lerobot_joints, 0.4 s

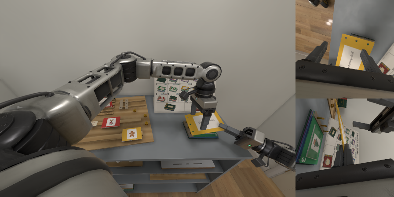R joints 73 23 -118 46 29 70 123, 553 -43 117, 5 100 1, -33 1 94, 1. L joints 92 24 -92 83 101 -84 7, 477 58 165, -9 -15 -98, 77 61 -16, 88. Torso joints 466. Base. Camera 109 53 503, 63 49 -60, 62 -79 0
{"right_j1.pos": 73.0, "right_j2.pos": 23.2, "right_j3.pos": -117.6, "right_j4.pos": 45.9, "right_j5.pos": 28.7, "right_j6.pos": 69.9, "right_j7.pos": 122.7, "right_grip.pos": 1, "left_j1.pos": 91.6, "left_j2.pos": 24.3, "left_j3.pos": -92.2, "left_j4.pos": 83.3, "left_j5.pos": 100.5, "left_j6.pos": -83.7, "left_j7.pos": 7.1, "left_grip.pos": 80, "t1.pos": 466.4, "forward.pos": 0.0, "left.pos": 0.0, "turn_left.pos": 0.0}

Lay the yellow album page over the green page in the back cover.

{"right_j1.pos": 70.7, "right_j2.pos": 15.1, "right_j3.pos": -121.5, "right_j4.pos": 25.7, "right_j5.pos": 27.3, "right_j6.pos": 73.4, "right_j7.pos": 139.2, "right_grip.pos": 0, "left_j1.pos": 89.0, "left_j2.pos": 14.8, "left_j3.pos": -97.6, "left_j4.pos": 77.1, "left_j5.pos": 91.4, "left_j6.pos": -81.9, "left_j7.pos": 11.3, "left_grip.pos": 100, "t1.pos": 466.8, "forward.pos": 0.0, "left.pos": 0.0, "turn_left.pos": 0.0}
